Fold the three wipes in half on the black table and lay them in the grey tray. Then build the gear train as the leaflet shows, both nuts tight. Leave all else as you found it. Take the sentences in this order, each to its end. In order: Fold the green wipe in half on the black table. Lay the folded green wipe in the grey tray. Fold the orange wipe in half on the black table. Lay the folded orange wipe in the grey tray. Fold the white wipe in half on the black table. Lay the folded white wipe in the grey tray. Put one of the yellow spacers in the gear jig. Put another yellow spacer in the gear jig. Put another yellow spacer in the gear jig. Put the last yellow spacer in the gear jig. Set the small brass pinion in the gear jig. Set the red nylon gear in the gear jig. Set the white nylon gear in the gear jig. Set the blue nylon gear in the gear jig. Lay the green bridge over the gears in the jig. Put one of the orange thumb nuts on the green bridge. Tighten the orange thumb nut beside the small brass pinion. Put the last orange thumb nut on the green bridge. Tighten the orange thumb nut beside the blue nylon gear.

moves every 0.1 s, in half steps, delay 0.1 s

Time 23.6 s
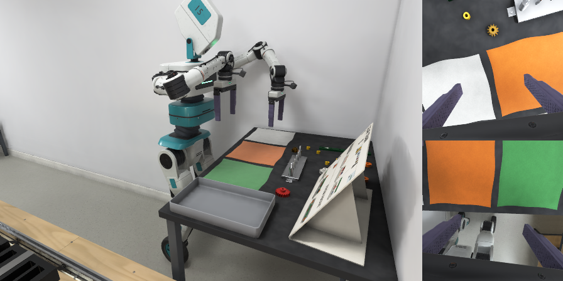C520 R518579547500600500444500417128e469534495 L587599580500600500444500417128e578507651

hold
E491499
E467497
E434494
E401491
E377489
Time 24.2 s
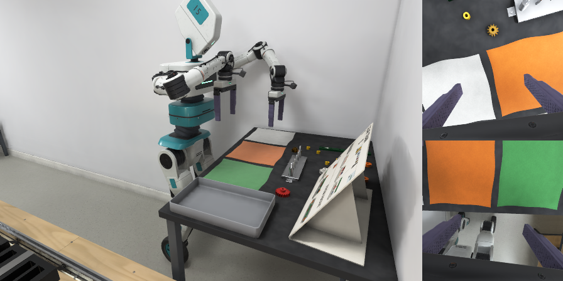C520 R518579547500600500444500417128e469534495 L587599580500600500444500417128e578507651

E366487
E371488
E390490
E422493
hold
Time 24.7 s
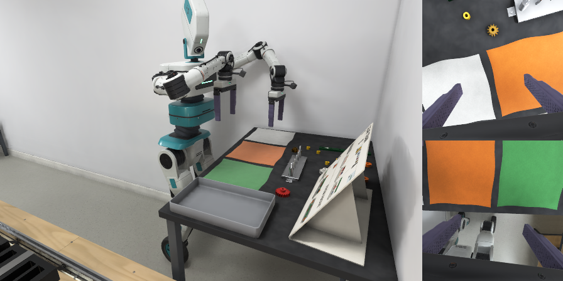C520 R518579547500600500444500417128e469534495 L587599580500600500444500417128e578507651

hold
hold
hold
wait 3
E494496
E471484
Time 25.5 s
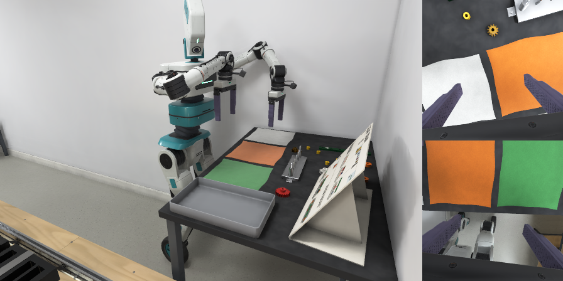C520 R518579547500600500444500417128e469534495 L587599580500600500444500417128e578507651

E439467
E409450
E392440
E393441
E413453
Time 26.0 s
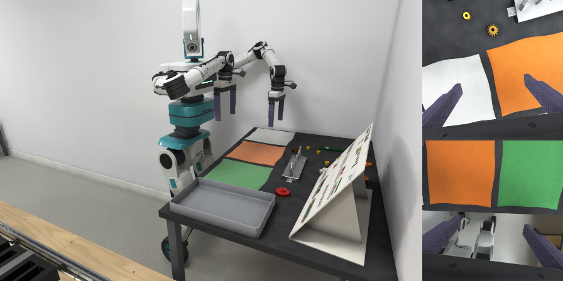C520 R518579547500600500444500417128e469534495 L587599580500600500444500417128e578507651

E447471
hold
hold
hold
hold
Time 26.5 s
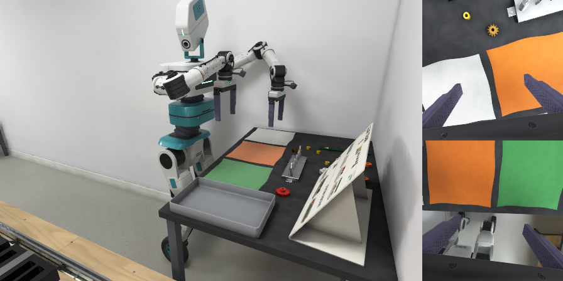C520 R518579547500600500444500417128e469534495 L587599580500600500444500417128e578507651

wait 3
B500500496
B501500490
B502500484
B503500477
L499500498 B504500471
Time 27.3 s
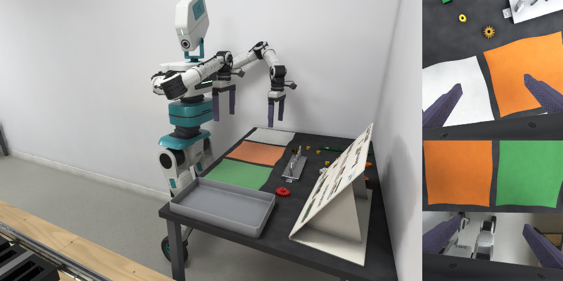C520 R516579546500600500441500419128e465534495 L586599577500600500441500419128e579507647

L499500498 B505500465
R499500498 B505500459
B505500453
B506499448
B507499443
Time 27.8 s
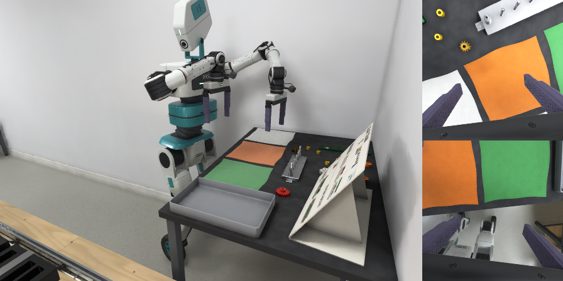C520 R506579538500600500430500428128e449534495 L580599558500600500430500428128e583507629

L499500498 B508500439
B508500434
R498500501 B509499430
B509499427
B509500424
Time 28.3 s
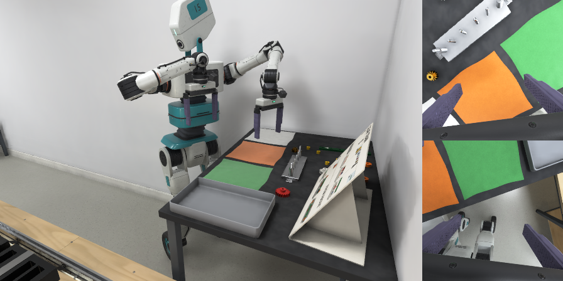C520 R490579529500600500417500444128e421534500 L566599533500600500417500444128e584507598

L500500500 B509500421
L500500500 B510499419
B510499418
B510499417
B511499416
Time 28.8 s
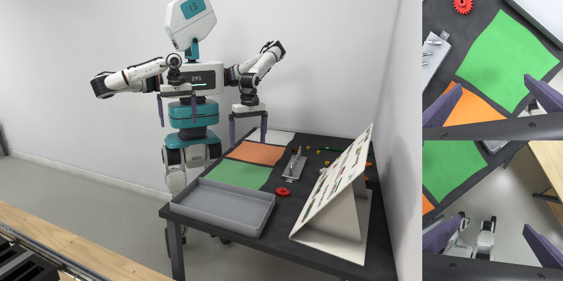C520 R461579522500600500403500475128e390534515 L535599501500600500403500474128e574507561

B511499416
B510499416
B510499417
B510500418
B510500421
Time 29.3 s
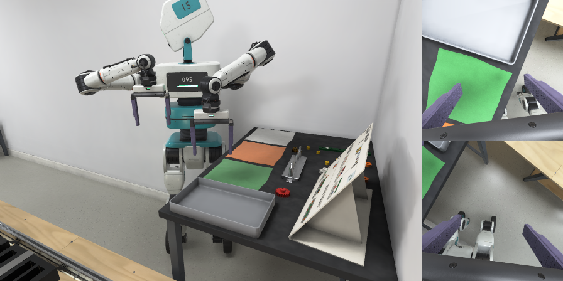C520 R433579525500600500400500506128e363534541 L496599482500600500400500506128e553507525

B509499423
B509499426
B509499429
B508500433
B507500437
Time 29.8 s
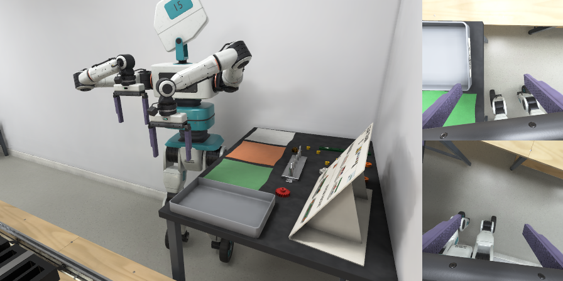C520 R410579535500600500406500535128e347534570 L458599476500600500406500535128e524507501

B507500442
B507499447
B506499452
L502500499 B505500457
B504500463
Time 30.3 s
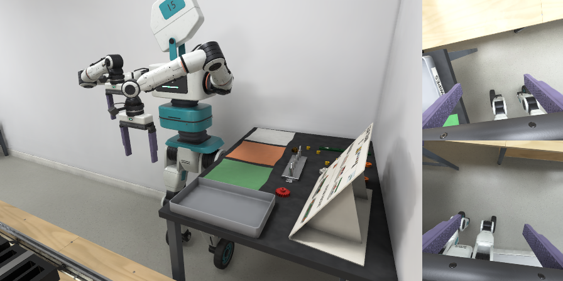C520 R395579547500600500416500554128e341534595 L429599478500600500416500554128e499507489

R502500499 B504500469
B503500476
B502500482
R502500499 L502500499 B502500488
hold
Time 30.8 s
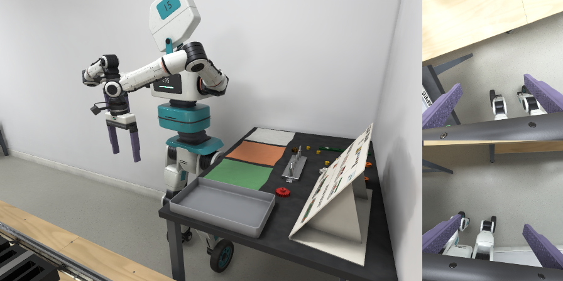C520 R388579554500600500422500563128e340534607 L415599482500600500422500563128e486507485

B506500499
B517500500
B531500500
B544500500
B553500500
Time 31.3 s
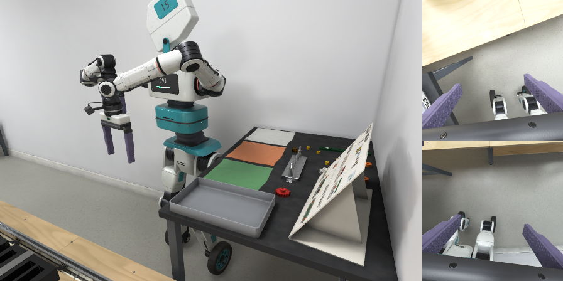C520 R384579550500600500423500564128e336534603 L410598478500600500423500564128e481507479

B559500500
B560500500
R499500498 L500500500 B557500500
B551500500
B542500500
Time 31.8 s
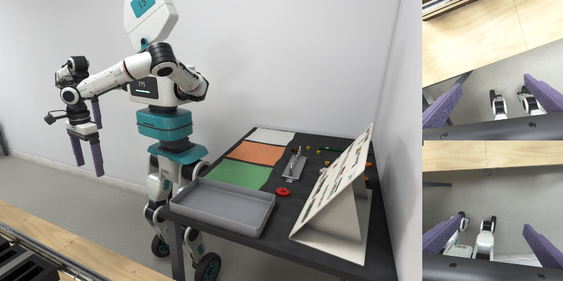C520 R363579525500600500423500564128e316534579 L390599453500600500423500564128e461507456

B530500500
B515500500
B504500501
B499500506
B499500514
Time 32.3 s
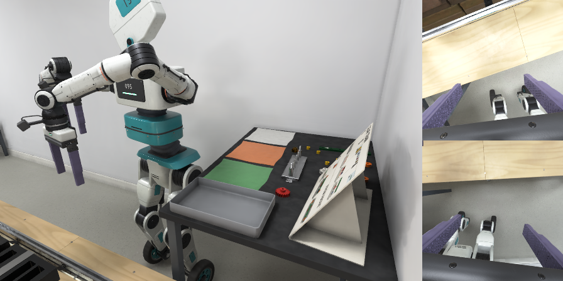C520 R355579514500600500423500564128e307534568 L381599442500600500423500564128e452507445

B500500522
R501500497 L501502497 B500500529
L502500499 B500500536
B500500542
L502500499 B501500548
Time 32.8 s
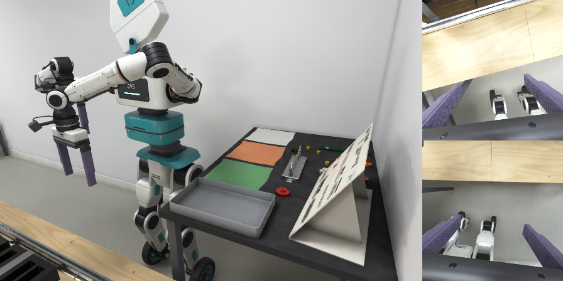C520 R360579507500600500417500556128e307534556 L392599438500600500417500556128e463507447

B501500554
B500500560
B500500565
B500500569
B500500573
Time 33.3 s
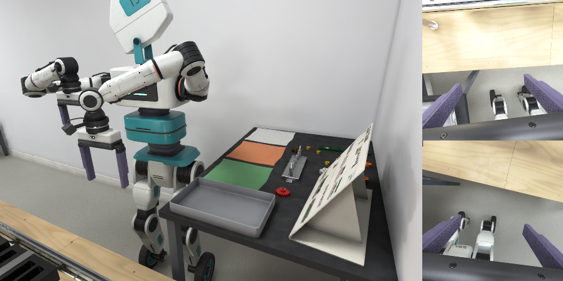C520 R372579492500600500407500538128e311534529 L419599431500600500407500537128e486507455

B500500576
R502500500 L502500500 B500500579
B500500581
B500500583
B500500584
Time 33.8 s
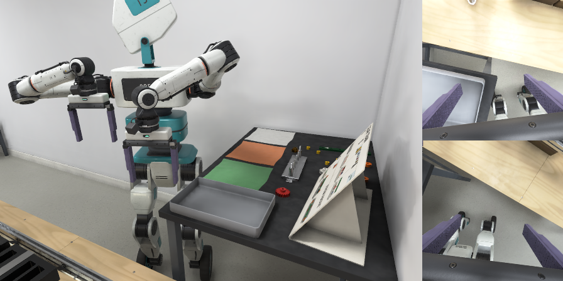C520 R395579476500600500400500509128e325534493 L457599432500600500400500509128e515507474

B500500583
B500500582
B500500581
B500500580
B500500577
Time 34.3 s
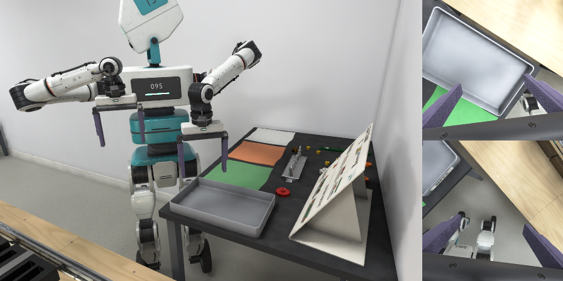C520 R423579467500600500403500478128e351534462 L496599444500600500403500477128e537507503

B500500574
B500500570
B500500566
B500500561
B500500555
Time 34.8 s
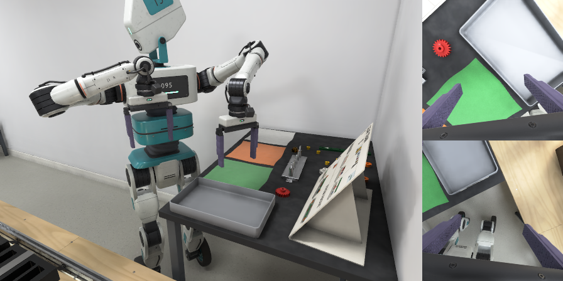C520 R449579467500600500412500452128e381534442 L525599465500600500412500452128e549507532

B500500549
L499500499 B500500543
B500500537
R499500499 B500500530
B500500523
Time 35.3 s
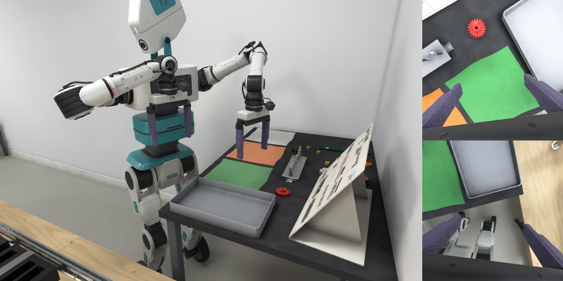C520 R465579471500600500423500437128e403534434 L541599482500600500423500437128e552507553

L499500498 B500500516
R497500500 B500500508
L499500498
hold
hold
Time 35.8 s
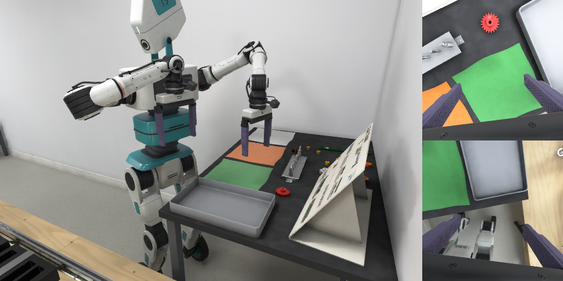C520 R469579472500600500426500433128e409534433 L544599488500600500426500433128e552507559

hold
E501501
E514505
E537512
E567520
E598530
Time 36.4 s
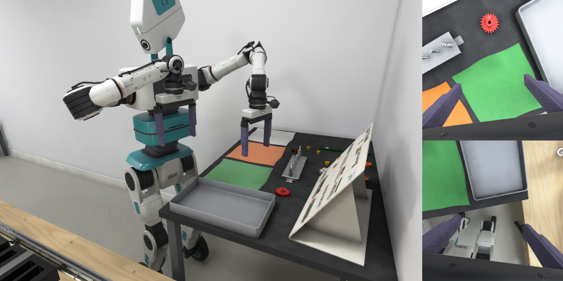C520 R469579472500600500426500433128e409534433 L544599488500600500426500433128e552507558

E624538
E644544
E656547
E659548
E653547
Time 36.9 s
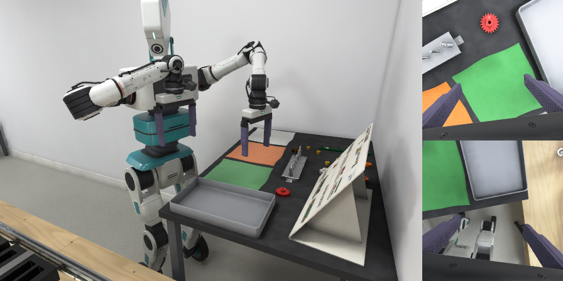C520 R469579472500600500426500433128e409534433 L544599488500600500426500433128e552507558

E639543
E617536
E589527
E556517
hold
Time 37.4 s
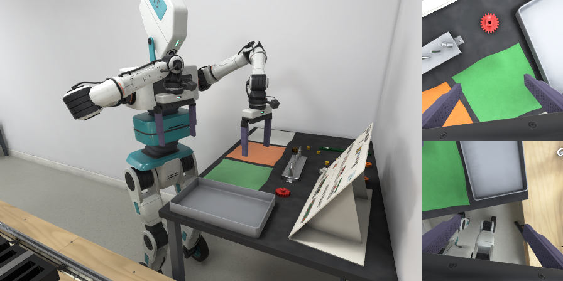C520 R469579472500600500426500433128e409534433 L544599488500600500426500433128e552507558

hold
hold
hold
hold
hold
R523504500500486500492e515490503 L508500514500486500492
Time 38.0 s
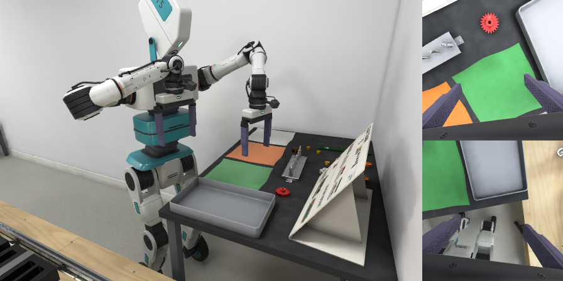C520 R469579472500600500426500433128e409534433 L544599488500600500426500433128e552507558

R545510502500470500484e533482506 L517502527500470500484e513500528
R555512502500464500500e539478510 L522504534500464500500e516502533
R554512500500464500476e536480510 L521504532500464500482e518508532
R550514498499466498500e539492510 L518504529500466500500e519514533
R550516498499466498493e539504510 L518506529500466500493e521520532
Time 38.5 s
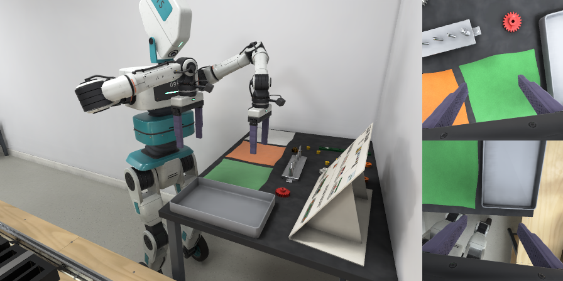C520 R480582472499600500445500417104e417530434 L549599494500600500445500417104e555508565

R550518501500466500500 L518510529500466500500e515512529
R548520499500466500493 L517510527500466500493
R547522498500466497500 L516510526500466500500e509508524
R546522499500466497493 L514510524501466502494e513518526
R546522499499466498500 L513514523501466502500e512516521
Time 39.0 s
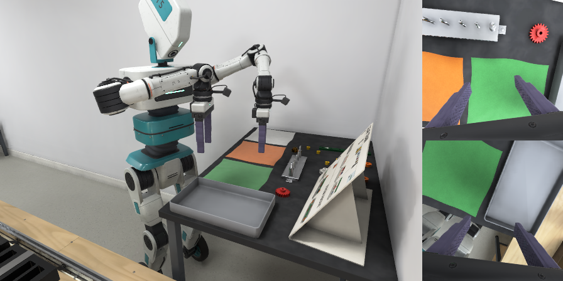C520 R494587472500600500478500403083e428532437 L554602502500600500478500403084e559511573

R546524499499468498494 L514514520500466500493e508508519
R544526498499468498500 L514514520500468500500e508512519
R542526497500466500494 L512514518500468500494e511520520
R542526497500466500500 L511514517500466500500e508516517
R540528499499468498494 L510516515500466500495
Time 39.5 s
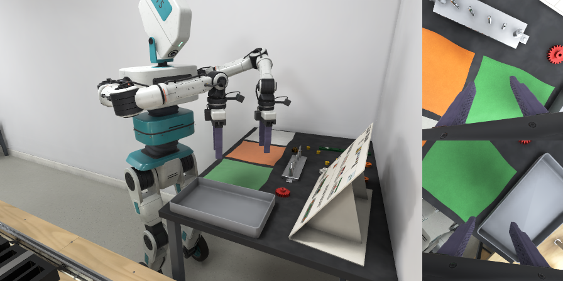C520 R507594471499600500510500400071e437535441 L557606508500600500510500400071e562515579

R539528497499468498500 L506516513500468500500
R537528495500466497495 L507516512500468500494
R537530495500466497500 L506516511500468500500e505514506
R536530494499468498495 L505518509500468500495e508522507
R535530495500468500500 L503518507500468500500e506518508
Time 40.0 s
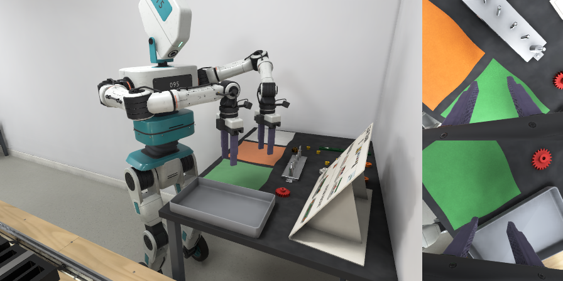C520 R517602470500600500540500408055e445540446 L559610511500600500540500408055e563517582

R535532495500468500495 L504520505500466500495
R533536496499468498500 L504522505500468500500
R532538498499468498496 L504524505500468500496
R530540496499468498500 L502528506500468500500e504518499
R531542493499468498496 L501530504500468500496e506524501
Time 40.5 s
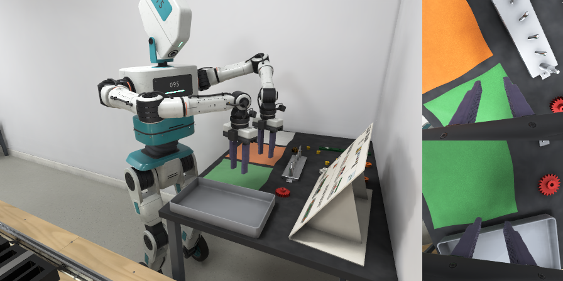C520 R526612469500600500566500425046e452544452 L560616513500600500566500425046e564521582

R529546495500468500500 L501530502500468500500e506524501
R529546495500468500496 L501532502500468500496
R529546495500468497500 L501534502500470500500
R523544494499472498500 L501532502500472500500
R515528496499482498500 L500520500500482500500
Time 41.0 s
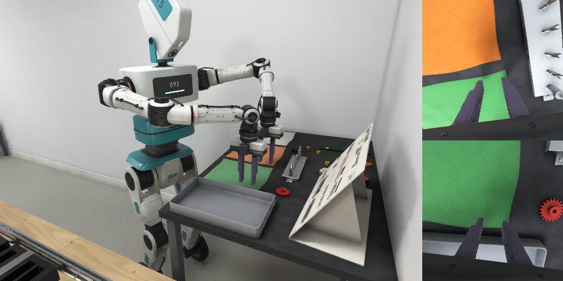C520 R534624467500600500585501448038e459550459 L560625513500600500585501448038e566527582

L500506500
R500500500
hold
R500502500 L500502500
R500510497 L502510499
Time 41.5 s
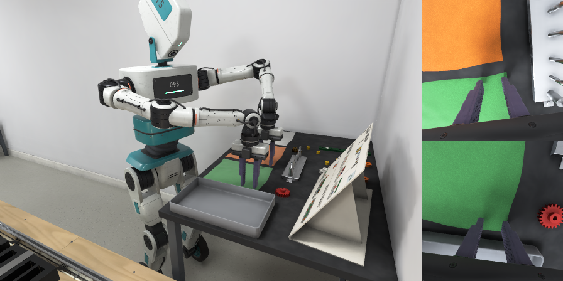C520 R535627467500600500588500453038e460552461 L560627513500600500588500453038e566528581

R502518496 L500518497
R502518496 L500518497
R502514496 L500514497
R502510499 L502512499
R500508500 L500510500
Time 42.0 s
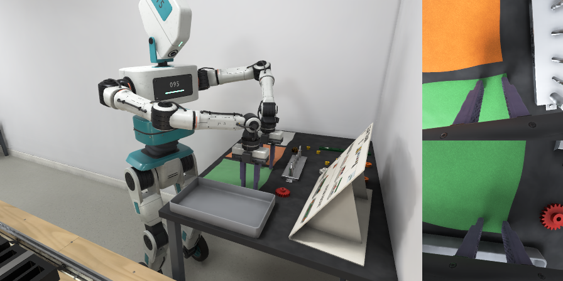C520 R535630466500600500588500453038e461553462 L561630513500600500588501453038e566530580

R500506500 L500506500
R500504500
R500504500 L500502500
hold
hold
R500502500500500500493 L500502500500500500493
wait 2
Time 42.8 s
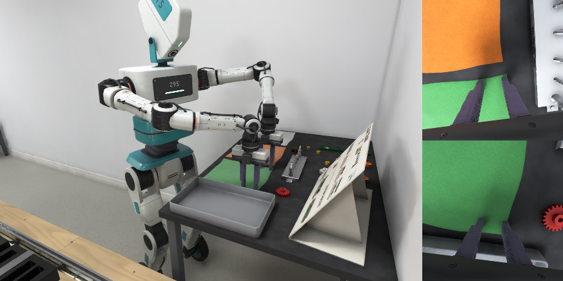C520 R535632466500600500588500453038e461554463 L561632513500600500588500453038e566530579

L500504500500500500504
hold
hold
R502502499500500500494 L500502500500500500494
hold
hold
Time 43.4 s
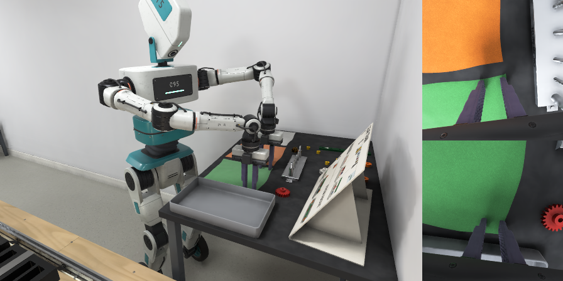C520 R535632466500600500588500453025e461554463 L561632513500600500588500453032e566530579

hold
hold
hold
R500502500500500500492 L500504500500500500492
hold
hold
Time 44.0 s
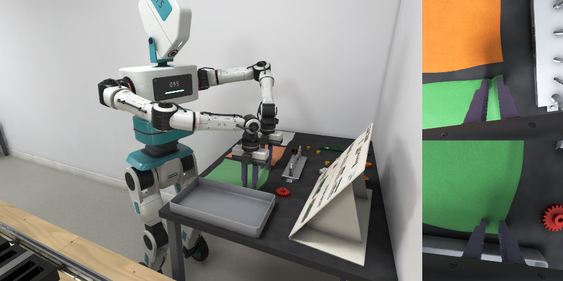C520 R535632466500600500588500453025e461554463 L561632513500600500588500453018e566530579

hold
hold
hold
R500502500500500500493 L500504500500500500492
hold
hold
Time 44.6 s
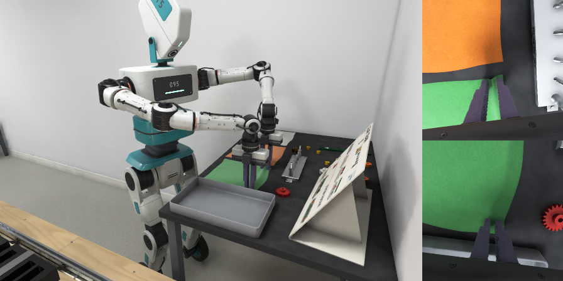C520 R535632466500600500588500453011e461554463 L560632513500600500588500453018e566530579

hold
hold
R502502499501500502496 L503504500500500500497
hold
R500502500500500500504 L503504500500500500503
